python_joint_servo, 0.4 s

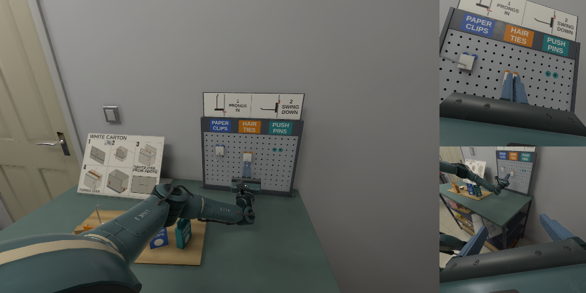R joints -4 47 32 119 -66 79 -60, 387 -293 250, 44 85 -28, 89 -38 26, 110. L joints 69 35 -104 57 -47 -81 136, 689 395 193, 73 42 53, 50 -87 0, 3. Torso joints 402. Base. Head 39 21. Camera 100 59 530, 72 59 -36, 64 -77 0
right.servo_j([-0.069, 0.816, 0.566, 2.075, -1.150, 1.371, -1.044])
right.gripper.move(0.110)
left.servo_j([1.205, 0.619, -1.815, 0.996, -0.817, -1.419, 2.366])
left.gripper.move(0.003)
torso.move(0.402)
base.move(0.000, 0.000, 0.000)
head.move(0.688, 0.364)

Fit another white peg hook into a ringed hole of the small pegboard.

right.servo_j([-0.066, 0.817, 0.562, 2.074, -1.151, 1.370, -1.044])
left.servo_j([1.162, 0.533, -1.823, 0.805, -0.873, -1.439, 2.462])
left.gripper.move(0.000)
